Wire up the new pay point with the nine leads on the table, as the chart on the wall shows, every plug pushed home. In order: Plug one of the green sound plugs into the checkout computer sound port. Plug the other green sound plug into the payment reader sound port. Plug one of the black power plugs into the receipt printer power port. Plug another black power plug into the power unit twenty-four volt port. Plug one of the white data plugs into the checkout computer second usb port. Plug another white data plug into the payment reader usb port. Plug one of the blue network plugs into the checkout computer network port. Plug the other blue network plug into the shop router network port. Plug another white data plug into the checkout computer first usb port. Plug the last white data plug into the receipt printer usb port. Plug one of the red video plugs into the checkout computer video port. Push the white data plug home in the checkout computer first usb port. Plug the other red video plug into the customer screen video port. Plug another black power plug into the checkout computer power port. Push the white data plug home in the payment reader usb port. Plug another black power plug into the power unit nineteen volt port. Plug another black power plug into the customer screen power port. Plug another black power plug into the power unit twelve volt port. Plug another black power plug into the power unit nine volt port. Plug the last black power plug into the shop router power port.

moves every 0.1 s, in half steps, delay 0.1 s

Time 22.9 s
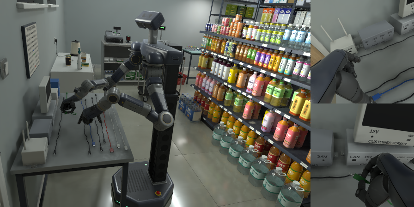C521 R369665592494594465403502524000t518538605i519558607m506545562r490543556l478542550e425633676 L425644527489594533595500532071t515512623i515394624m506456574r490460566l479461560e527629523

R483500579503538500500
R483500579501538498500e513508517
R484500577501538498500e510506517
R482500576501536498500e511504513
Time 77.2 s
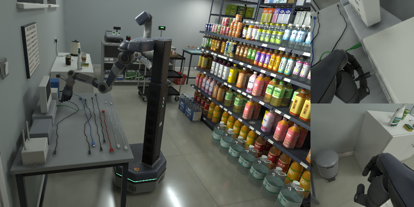C521 R430644817484594470411500546010t517529606i517565608m506543574r490540566l479539560e524637799 L332676660467594492470497595001t519465606i519444608m507454562r490457556l478458551e415639671

L495498496
L494498495t501491495i501508495m500501501e490496493
L492498497t502489494i502510494
Lt502487493i502512493
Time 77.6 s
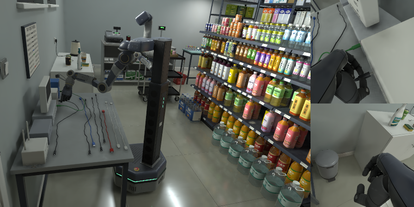C521 R430644817484594470411500546010t517529606i517565608m506543574r490540566l479539560e524637799 L331676660467594492470498595000t518465605i519444607m507455562r490457556l478458551e414639671

L495500496t503485492i503513492
Lt503484491i502516490
Lt503482490i501518488
Lt504482489i504517489
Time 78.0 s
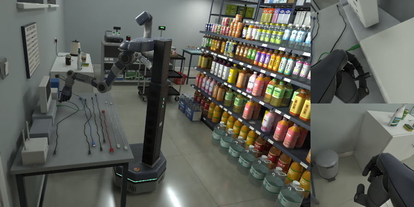C521 R430644817484594470411500546010t517529606i517565608m506543574r490540566l479539560e524637799 L331676660467594492470497595000t517465605i519444607m507455563r490457556l478458551e414639671

L497498498
L494498498t505475482i505522482
L492498497t505473481i506524481
L488496496t506472480i507526480
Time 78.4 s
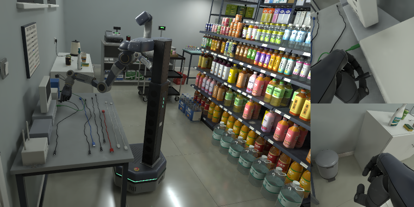C521 R430644817484594470411500546010t517529606i517565608m506543574r490540566l479539560e524637799 L331676660467594492470498595000t517464605i519444607m507455563r490457556l478458551e414639671

L486496495i507526479
L486496495
L484496496t506473479
L480496493
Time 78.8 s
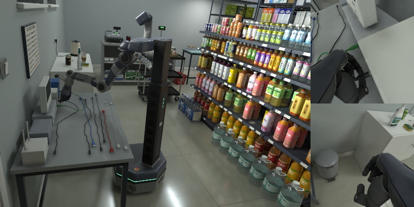C521 R430644817484594470411500546010t517529606i517565608m506543574r490540566l479539560e524637799 L330676660468594492470498595000t517463605i519444608m507455563r490457556l478458551e413638671

L479496492
hold
L486496495
hold
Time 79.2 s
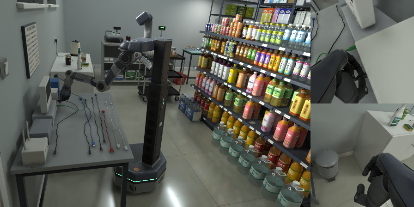C521 R430644817484594470411500546010t517529606i517565608m506543574r490540566l479539560e524637799 L329676660468594492470498595000t516463605i519444608m507455563r490457556l478458551e412637671

hold
L495496496
L504498498
L507498500
L507498500
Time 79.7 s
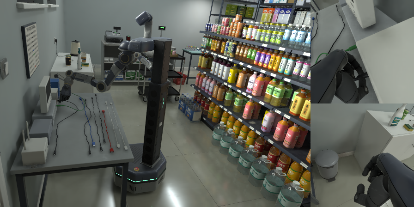C521 R430644817484594470411500546010t517529606i517565608m506543574r490540566l479539560e524637799 L329676660467594492470497595000t518463606i519444608m507455563r490457556l478458551e413638671

L507498500t503474480i506526479
Lt502478484i505523483m500499499r500499499l500499499
Lt501481488i504519487
Lt502479485i505522484
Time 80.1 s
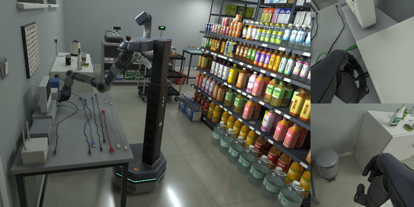C521 R430644817484594470411500546010t517529606i517565608m506543574r490540566l479539560e524637799 L329676660467594492470497595000t518464606i519444608m507455562r490457555l478458550e413639671

Lt503475481i506525480l500501500
L500498497t504473478i507526477r500500501
L495498496t503478485i505521484
L495498496t501492496i502509496r499500500l500499500
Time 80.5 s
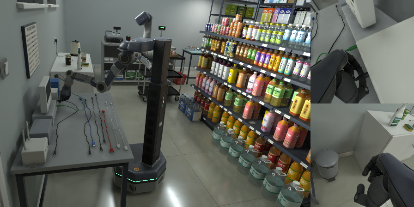C521 R430644817484594470411500546010t517529606i517565608m506543574r490540566l479539560e524637799 L329676660468594492470497595000t517463606i519444608m507454562r490457555l477458550e413638671

Lt500501500i500499500r500500499
Lt501502500i500498500
Lt501503500i499497500
L498500499t501504500i500497500
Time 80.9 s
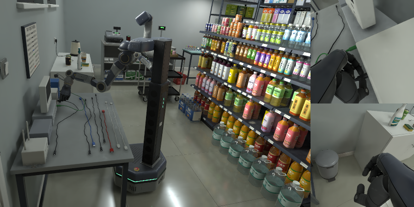C521 R430644817484594470411500546010t517529606i517565608m506543574r490540566l479539560e524637799 L328676660467594492470497595003t518466606i519441608m507454562r490457555l477457550e412638671

Lt500507500i499493499m500501505r500503503l501502503
Lt500504500m500501506r500501505l501503505
Li499496499m500502508r500502508l501503506
Lt500499500m500501507l501501503
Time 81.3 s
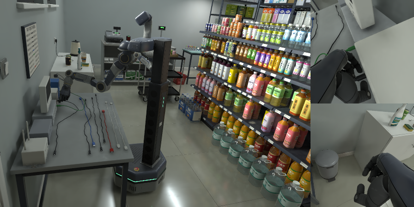C521 R430644817484594470411500546010t517529606i517565608m506543574r490540566l479539560e524637799 L328676660467594492470497595011t518472606i518435607m507456568r490459560l478460555e412638671

L503496500i500501500r500500504l501502503
L507486500m500500503r500500502l501501503
L512474501m500500502r500500502
L519466504r500500502
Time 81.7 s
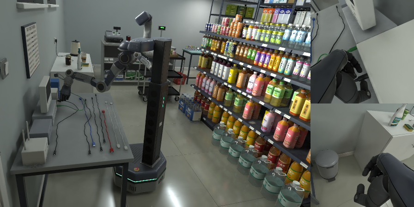C521 R430644817484594470411500546010t517529606i517565608m506543574r490540566l479539560e524637799 L329673660467594492470497595009t518471606i518436608m507457573r490459564l479462558e413638671

L525466506r500500502l500499501
L518478506
hold
hold
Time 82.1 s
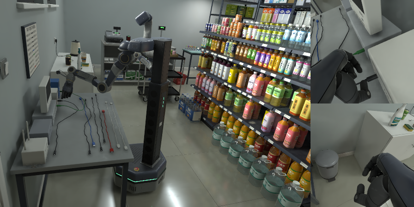C521 R430644817484594470411500546010t517529606i517565608m506543574r490540566l479539560e524637799 L333668661467594492470497595009t518471606i518436608m507457574r490459566l479461559e415639671

hold
hold
hold
L521488505500504500500
L536478511500510500500
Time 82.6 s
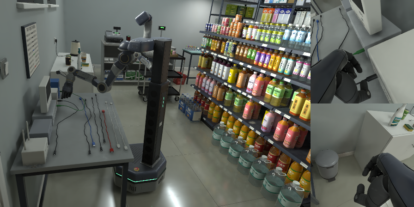C521 R430644817484594470411500546010t517529606i517565608m506543574r490540566l479539560e524637799 L333668661467594492471497596009t518471606i518436608m507457574r490459566l479461559e416640671

L536478516499518502500
L526482516499526502500
L521486515500532500500
L517488514500534500500
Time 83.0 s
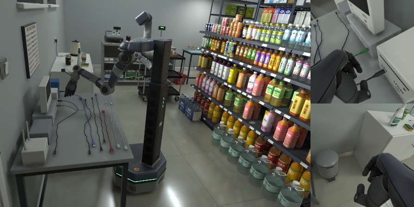C521 R430644817484594470411500546010t517529606i517565608m506543574r490540566l479539560e524637799 L340664665465594497486498599009t518471606i518436608m507457574r490459566l479461559e424644669

L517490514500536500500
L517490514500536500500
L519488514500536500500
L518488516500536500500
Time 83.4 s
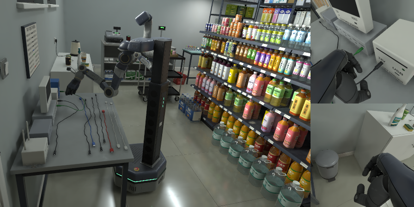C521 R430644817484594470411500546010t517529606i517565608m506543574r490540566l479539560e524637799 L343662669466594507513498599009t518471606i518436608m507457574r490459566l479461559e432647667

L517490514499536502500
L517490514499536502500
L517488514502536501500
L517488514502536501500
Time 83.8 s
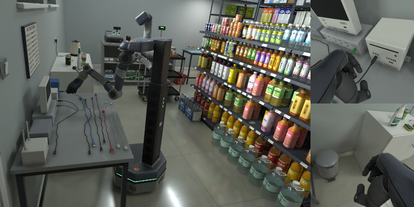C521 R430644817484594470411500546010t517529606i517565608m506543574r490540566l479539560e524637799 L347659673469594515540499591009t518471606i518436608m507457574r490459566l479461559e440649666

L517488514500534500500
L517488514500534500500
L517490514500536500500
L516488516499536502500
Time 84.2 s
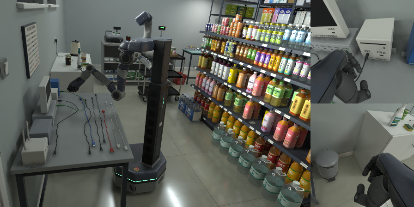C521 R430644817484594470411500546010t517529606i517565608m506543574r490540566l479539560e524637799 L350657677474594523563498577009t518471606i518436608m507457574r490459566l479461559e446650666

L516488516499536502500
L517490514500536500500
L517490514502536501500
L516488516502536501500
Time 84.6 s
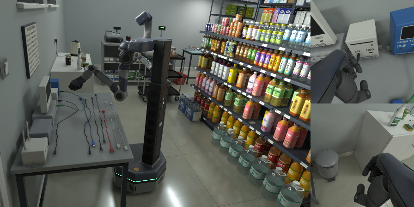C521 R430644817484594470411500546010t517529606i517565608m506543574r490540566l479539560e524637799 L354654681481594529582499557009t518471606i518436608m507457574r490459566l479461559e450651666

L516488516500534500500
L516488516500534500500
L516488516500536500500
L516488516500536500500
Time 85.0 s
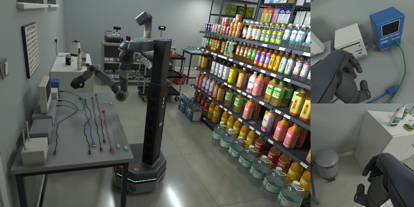C521 R430644817484594470411500546010t517529606i517565608m506543574r490540566l479539560e524637799 L358652685489594533594499533009t518471606i518436608m507457574r490459566l479461559e450651666

L517488514500536500500
L518488516500536500500
L516488516502536501500
L516488516500536500500
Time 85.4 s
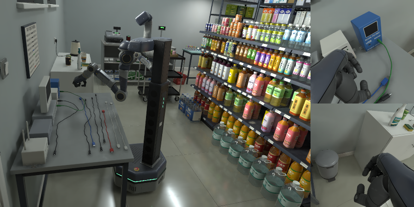C521 R430644817484594470411500546010t517529606i517565608m506543574r490540566l479539560e524637799 L361649689498594534600500506009t518471606i518436608m507457574r490459566l479461559e448651666

L516490516500536500500
L514490518500536500500e481496486
L514488518500536500500e476496485
L516488516500536500500e475496490
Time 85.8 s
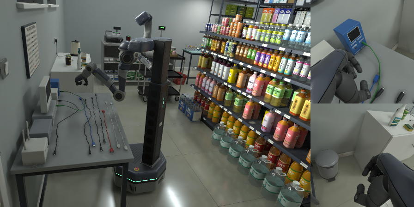C521 R430644817484594470411500546010t517529606i517565608m506543574r490540566l479539560e524637799 L365647693507594533598500479009t518471606i518436608m507457574r490459566l479461559e444650664

L517488517500536500500e474496491
L516488516500532500500e475496490
L510492510500520500500
hold
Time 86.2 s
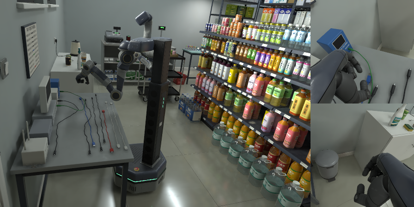C521 R430644817484594470411500546010t517529606i517565608m506543574r490540566l479539560e524637799 L368645696515594530589500455009t518471606i518436608m507457574r490459566l479461559e439649662

hold
hold
L501500498 B500501502
B499503508
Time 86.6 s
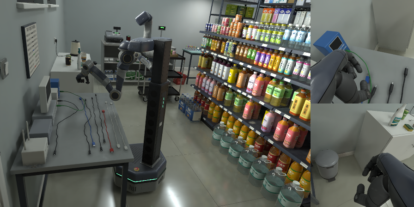C521 R430644817484594470411500546010t517529606i517565608m506543574r490540566l479539560e524637799 L368645696515594530589500454009t518471606i518436608m507457574r490459566l479461559e439649662

B497507518
B496510527
B495514536
B494517544
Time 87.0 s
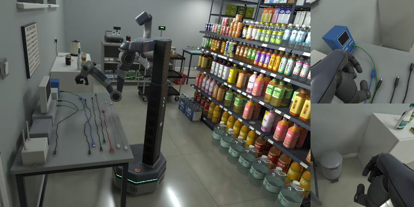C521 R421644807486594468408500539010t517529606i517565608m506543574r490540566l479539560e516637797 L369645682513594531592500461009t518471606i518436608m507457574r490459566l479461559e442649653

B492520552
B491522558
B490524565
B489526570
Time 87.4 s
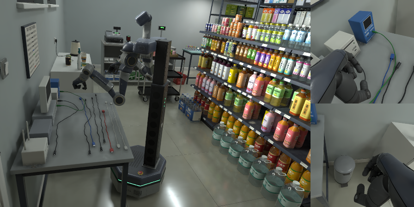C521 R404644782492594466403500522010t517529606i517565608m506543574r490540566l479539560e500637788 L374645650507594533598500478009t518471606i518436608m507457574r490459566l479461559e452649634

B488528574
B488530577
B488530580
B487530581
